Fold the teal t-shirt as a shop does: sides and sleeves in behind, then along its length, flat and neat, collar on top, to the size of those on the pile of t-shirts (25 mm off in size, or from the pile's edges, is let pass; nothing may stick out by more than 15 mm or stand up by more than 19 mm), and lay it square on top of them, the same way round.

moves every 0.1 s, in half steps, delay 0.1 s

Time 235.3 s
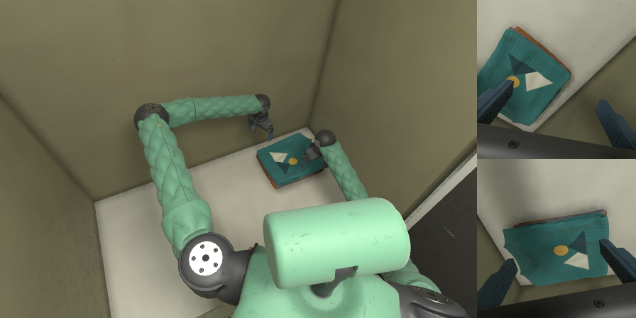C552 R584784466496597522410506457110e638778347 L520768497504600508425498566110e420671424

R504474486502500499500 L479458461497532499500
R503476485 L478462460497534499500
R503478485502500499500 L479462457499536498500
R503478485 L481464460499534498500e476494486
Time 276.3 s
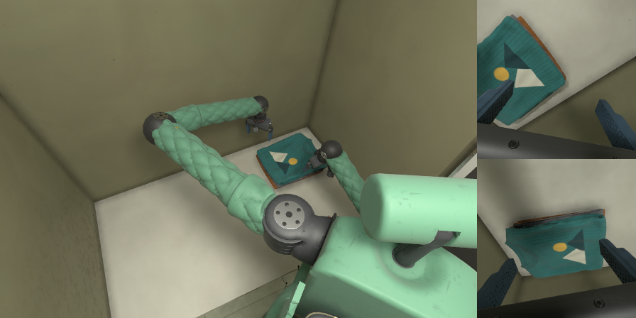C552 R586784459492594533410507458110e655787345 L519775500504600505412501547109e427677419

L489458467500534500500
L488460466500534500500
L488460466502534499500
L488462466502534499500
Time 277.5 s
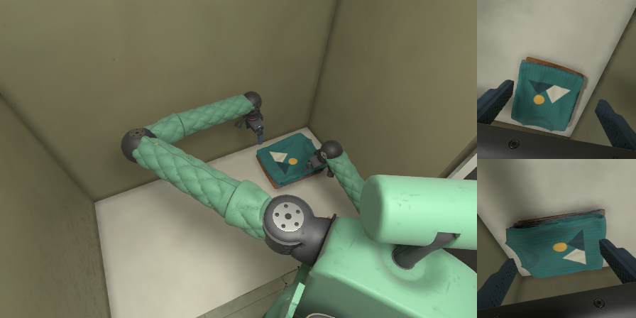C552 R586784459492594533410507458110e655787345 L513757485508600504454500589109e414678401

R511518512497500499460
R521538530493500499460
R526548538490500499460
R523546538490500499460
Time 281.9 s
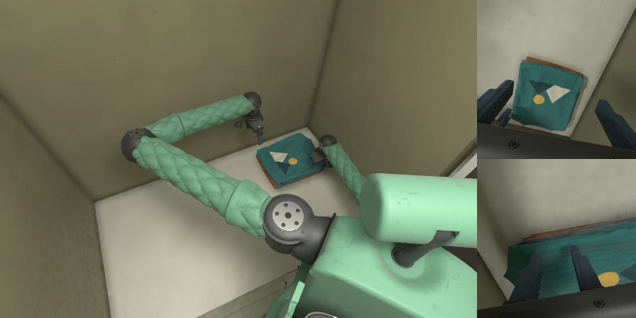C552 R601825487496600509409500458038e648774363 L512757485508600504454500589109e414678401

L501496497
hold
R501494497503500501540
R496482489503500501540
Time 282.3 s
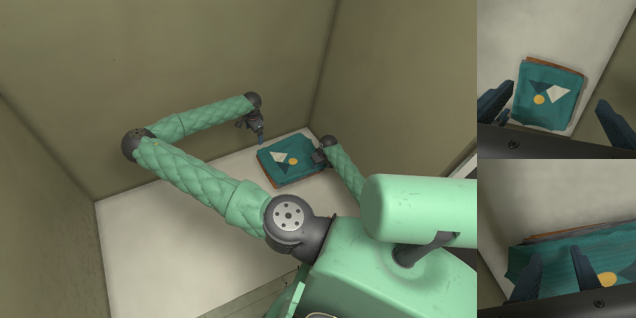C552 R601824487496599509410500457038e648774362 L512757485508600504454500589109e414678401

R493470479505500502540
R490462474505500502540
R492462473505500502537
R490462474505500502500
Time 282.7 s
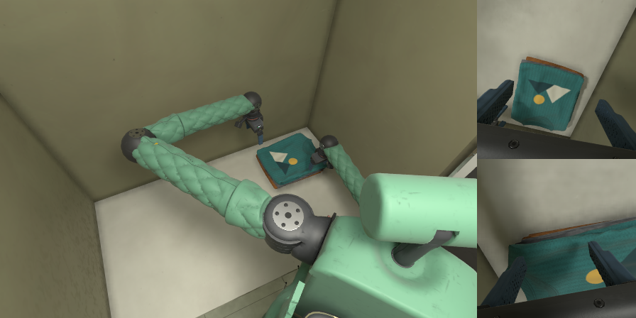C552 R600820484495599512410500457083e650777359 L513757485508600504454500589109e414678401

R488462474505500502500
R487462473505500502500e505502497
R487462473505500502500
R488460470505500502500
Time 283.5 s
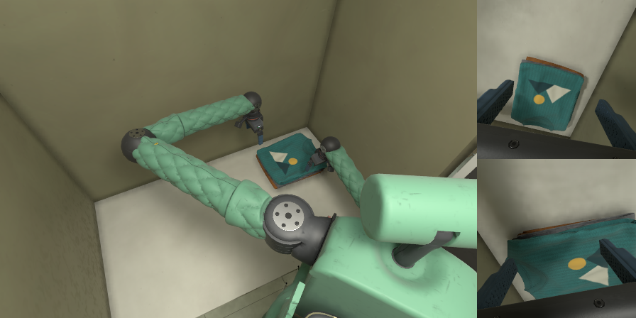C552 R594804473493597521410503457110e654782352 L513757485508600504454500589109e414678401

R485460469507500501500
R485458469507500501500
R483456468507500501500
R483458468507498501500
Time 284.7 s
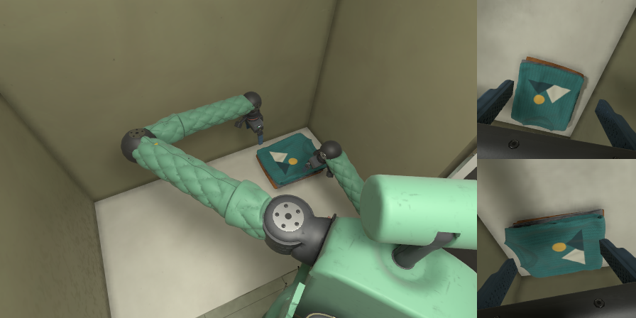C552 R586784459492594534410507457110e655787345 L513757485508600504454500589109e414678401

hold
hold
hold
hold
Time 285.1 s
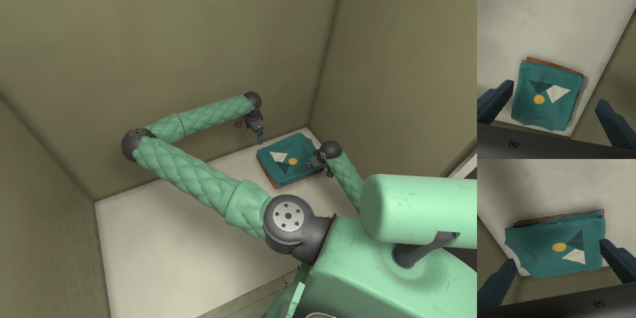C552 R586784459492594534410507457110e655787345 L513757485508600504454500589109e414678401

hold
hold
hold
hold
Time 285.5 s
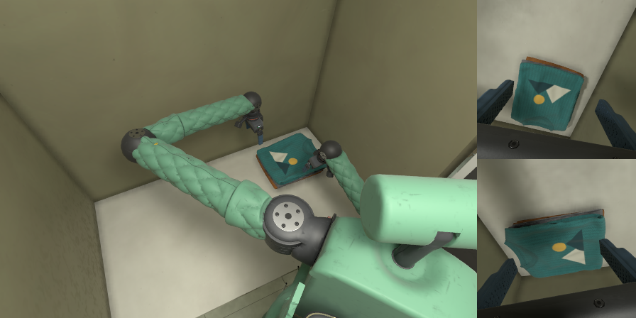C552 R586784459492594534410507457110e655787345 L512757485508600504454500589109e414678401

done
